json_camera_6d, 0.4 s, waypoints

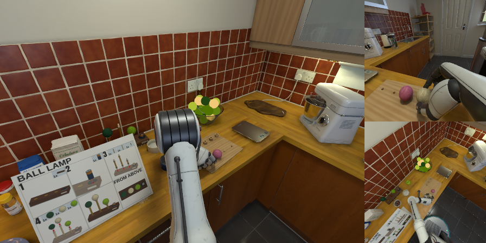R 143 198 934, 48 40 78, 68 39 -62, 25, tips 22 33 176, 22 99 177, 9 61 99, -14 57 89, -30 57 80. Base. Head -42 32. Camera 1631, 0 -85 -53
{"arm": {"position": [0.143, 0.198, 0.934], "rotation": [0.552, -0.829, 0.089, 0.680, 0.386, -0.623], "gripper": 0.025, "thumb": [0.022, 0.033, 0.176], "index": [0.022, 0.099, 0.177], "middle": [0.009, 0.061, 0.099], "ring": [-0.014, 0.057, 0.089], "little": [-0.030, 0.057, 0.080]}, "base": [0.000, 0.000, 0.000], "head": [-0.732, 0.560]}

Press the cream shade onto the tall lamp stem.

{"arm": {"position": [0.101, 0.150, 0.920], "rotation": [0.498, -0.855, 0.148, 0.762, 0.349, -0.545], "gripper": 0.011, "thumb": [0.023, 0.054, 0.172], "index": [0.024, 0.080, 0.173], "middle": [0.009, 0.061, 0.092], "ring": [-0.014, 0.058, 0.082], "little": [-0.030, 0.059, 0.075]}, "base": [0.000, 0.000, 0.000], "head": [-0.732, 0.560]}
